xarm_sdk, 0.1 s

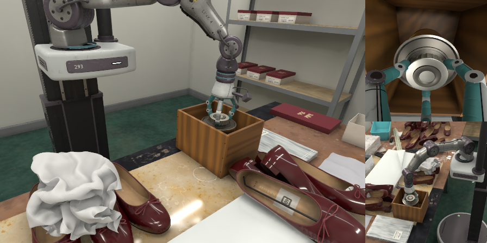R 389 332 141, -1 -1 -100, -44 -90 2, 58, tips 0 -35 122, 32 18 123, -31 18 123. Camera 830 -208 455, -68 58 -44, 63 77 5
arm.set_servo_cartesian([389.2, 332.0, 141.3, 179.1, 0.2, -26.4])
arm.set_gripper_position(413)
arm.move_thumb(0.0, -34.7, 122.1)
arm.move_index(31.9, 18.4, 122.6)
arm.move_middle(-30.7, 17.7, 122.5)

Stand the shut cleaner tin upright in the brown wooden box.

arm.set_servo_cartesian([388.5, 331.1, 139.5, 178.8, 0.1, -26.3])
arm.set_gripper_position(406)
arm.move_thumb(0.0, -36.8, 122.1)
arm.move_index(33.5, 19.0, 122.6)
arm.move_middle(-32.2, 18.2, 122.6)
